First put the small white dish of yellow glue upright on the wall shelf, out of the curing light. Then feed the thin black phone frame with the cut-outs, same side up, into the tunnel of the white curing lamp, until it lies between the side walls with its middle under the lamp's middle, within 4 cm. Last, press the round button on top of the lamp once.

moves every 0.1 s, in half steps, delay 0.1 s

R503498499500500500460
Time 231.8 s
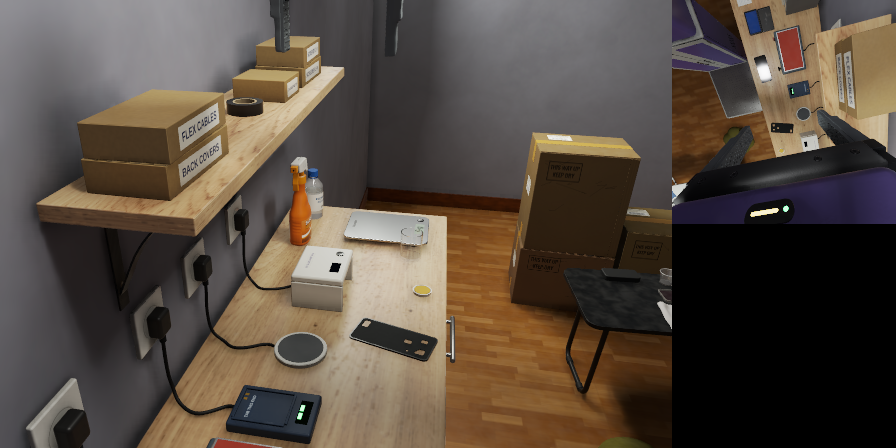C525 R503522409500600500402500518110e571490372

R504504505500502500460
R509514512500504500460e503504495
R517532526499510502464e511500486
R525550540499518502500e512498484
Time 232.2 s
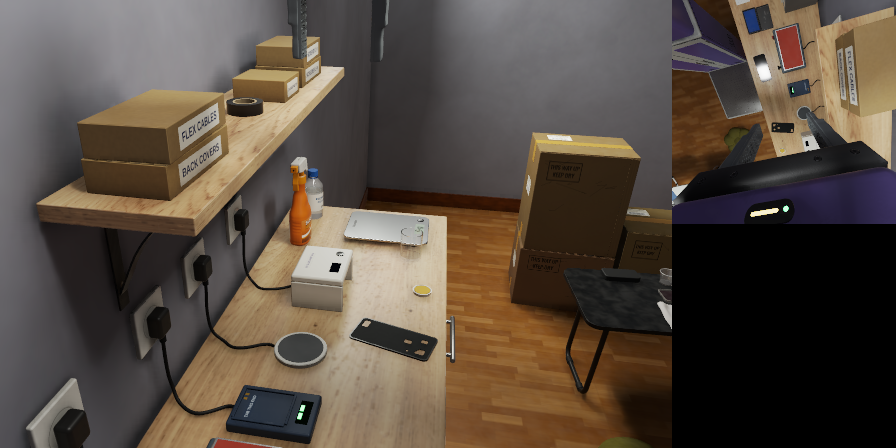C525 R504525411500600500402500521065e571491372

R530566552499522502500e512502484
R532576560499524502500e506508490
R535580563500524500500e498518496
R535580563500524500500e490532501
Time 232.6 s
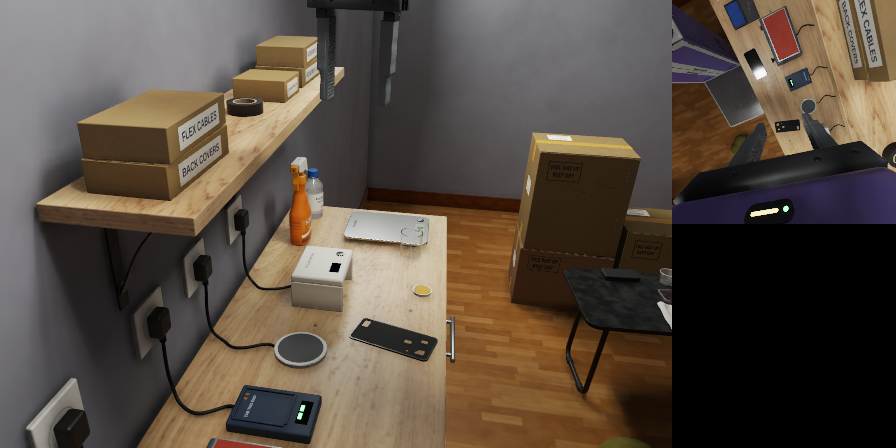C525 R510541423499600498407499537062e573491369

R535580563501526503500e485542505
R535580563501526503500e487542506
R535580563499526502500e482542515
R535580563499524502500e479544520
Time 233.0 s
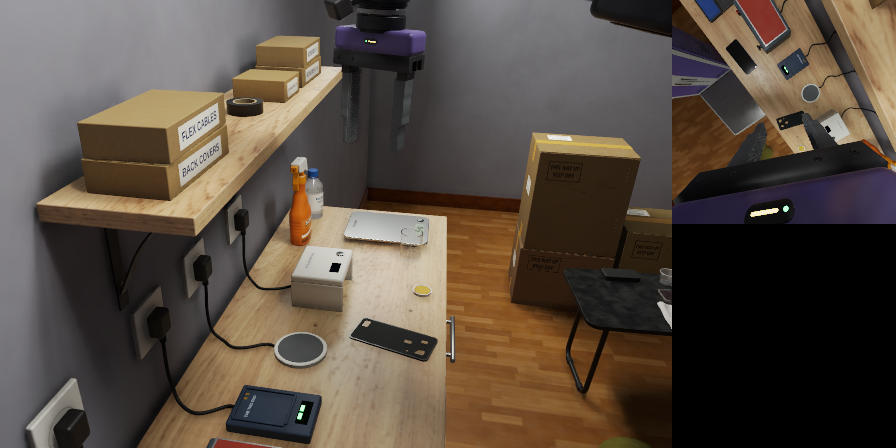C525 R517560437497600498416499555062e571499370

R535580563500524500500e480544523
R534580564500526500500
R534580564501526503500
R535578563501526503500
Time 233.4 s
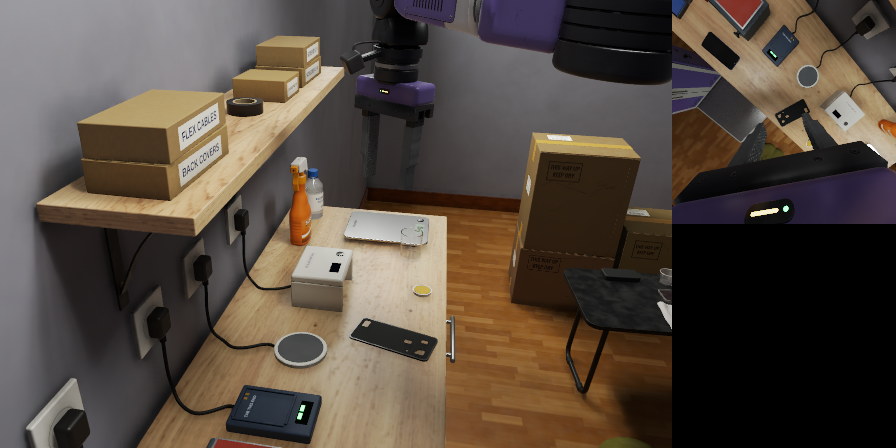C525 R524578451496600498429499570062e566509376

R535580563499524502500e480556537
R533580562499524502500e481558544
R532580563499526502500e482550545
R535580563499526502500
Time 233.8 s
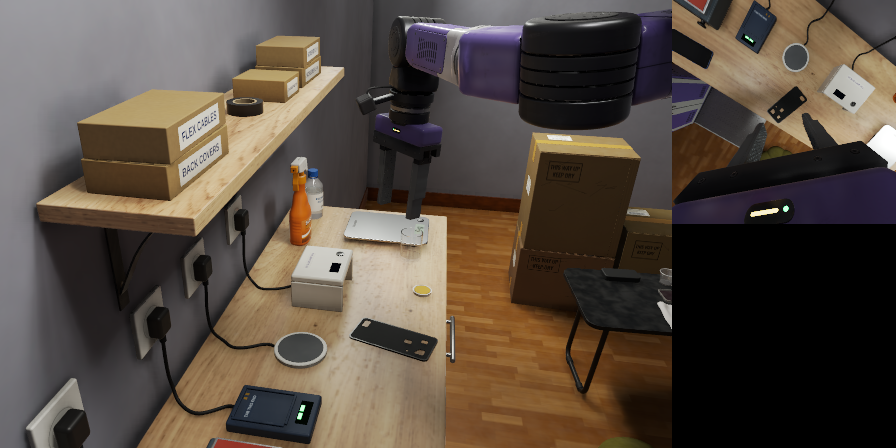C525 R531597465495600498443499582062e561522384

R535580563499524502500
R532580563501524503500
R532580563501526503500
R535578563499526502500
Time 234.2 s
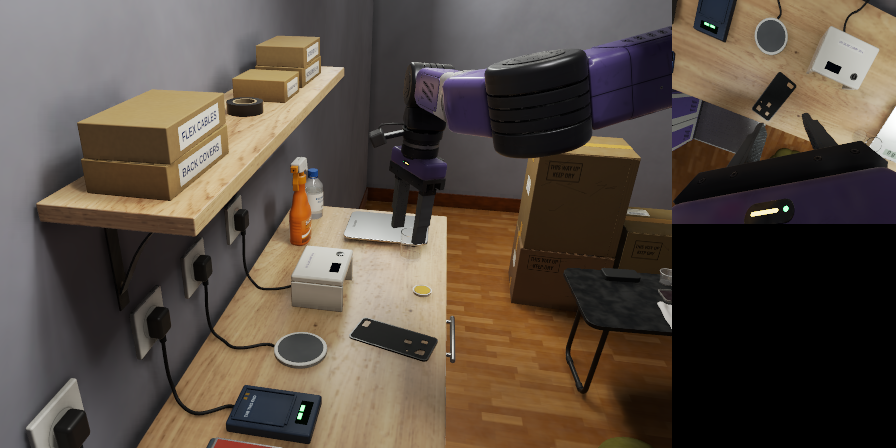C525 R538616480493600498461499592062e558533396

R535578563499524502500
R535580563501524503500e499540564
R532580563501526503500
R532580563500526504500
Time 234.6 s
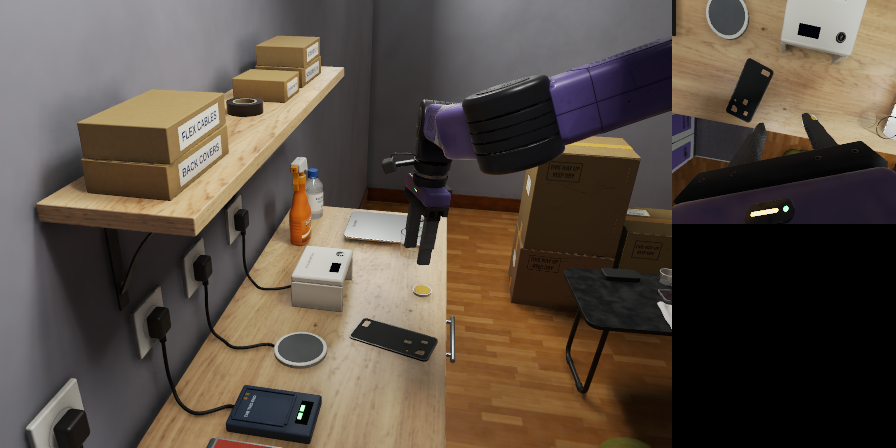C525 R546634494492600499479499598062e557543411

R534576560501524503500
R530568555499522502500
R521552543499516502500
R516534528501512503500
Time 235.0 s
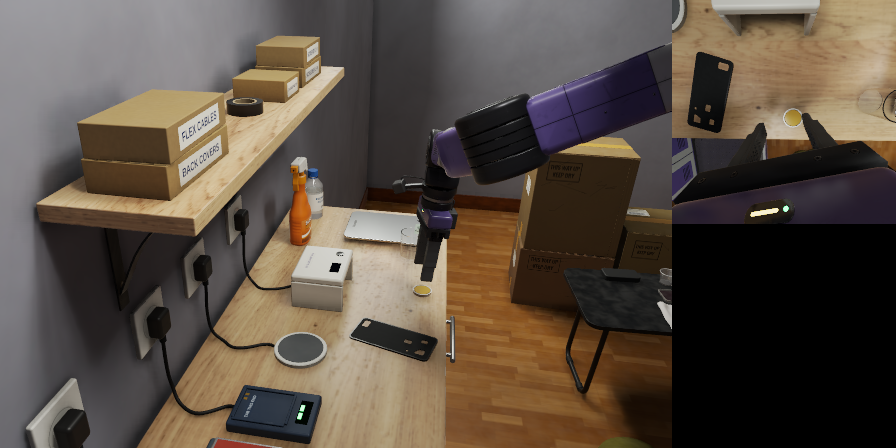C525 R552651507490600499497501600062e559552426

R511516513
hold
hold
hold
hold
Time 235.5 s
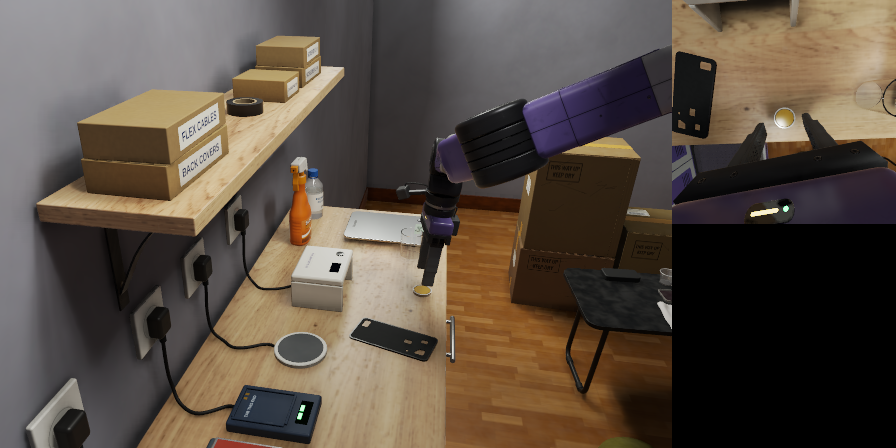C525 R554655510489599500501500600062e560555431

hold
R501494498
hold
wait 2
R503508499
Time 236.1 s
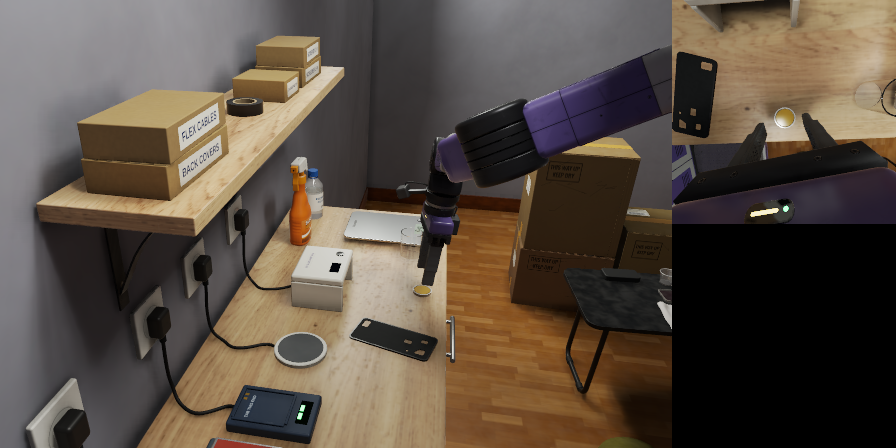C525 R554654510489599500501500600062e560554431

R502522501
R502534501
R502542501
R500534500
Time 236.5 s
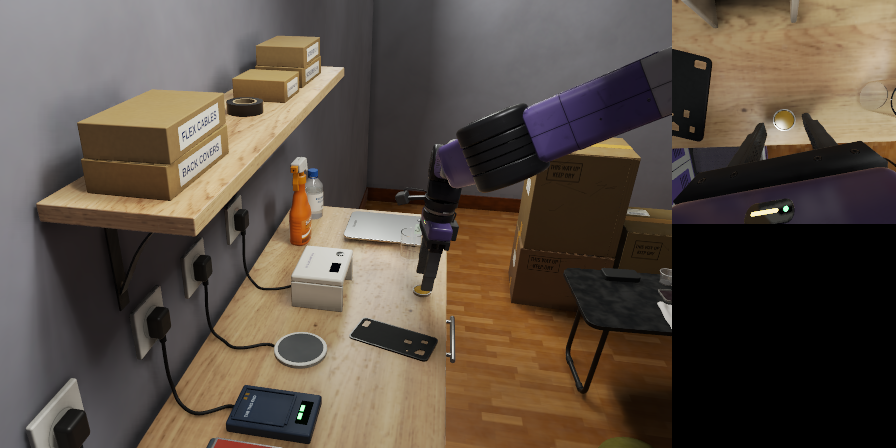C525 R553659510490599500500500600062e562557432

R501522498
hold
R503500499
hold
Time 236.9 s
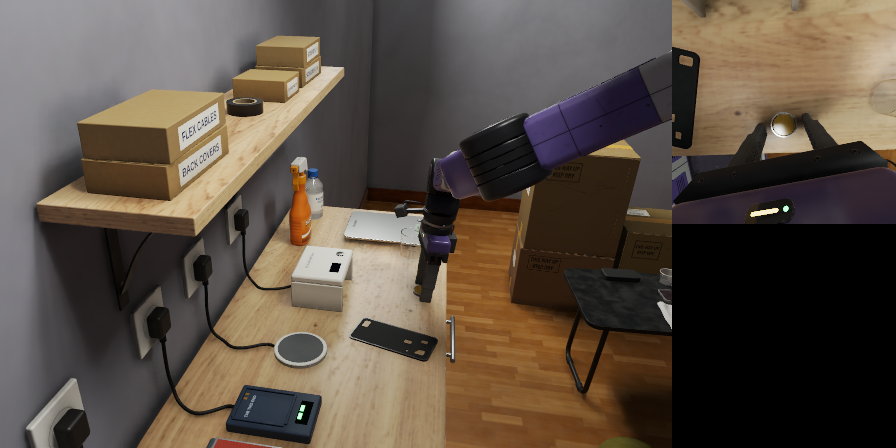C525 R553665510489599500501500600062e563560433

hold
R503496499500500500477
hold
hold
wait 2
